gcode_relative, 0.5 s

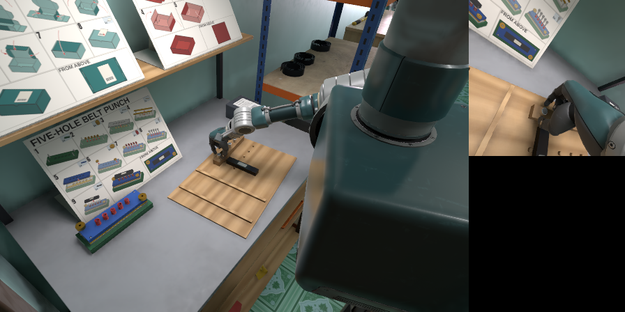R 413 -488 50, 0 0 -100, 90 -44 0, 14, tips 15 26 124, 15 67 126, 6 43 74, -10 40 66, -21 39 59. Base. Camera 141 264 736, 20 -73 -66, -96 -29 3

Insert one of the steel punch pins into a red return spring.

G91 G1 X0.0 Y0.4 Z0.0 A0.0 B0.0 C0.0 S3.2
M100 (thumb) 0.0 5.6 -0.8
M100 (index) 0.9 -8.6 0.1
